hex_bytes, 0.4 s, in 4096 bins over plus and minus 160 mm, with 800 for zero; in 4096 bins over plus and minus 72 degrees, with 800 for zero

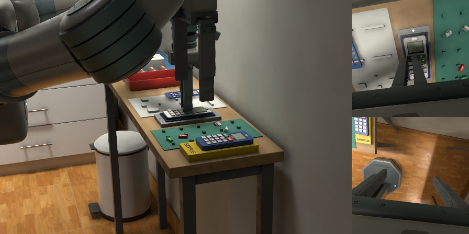R 22 301 1015, 0 100 0, 30 0 -95, 128. L 14 522 1551, 0 100 0, 28 0 -96, 13. Camera 555, -1 34 94, 100 3 0

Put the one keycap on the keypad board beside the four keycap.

8008008008008008000007FE7FF7FC800800800DCA
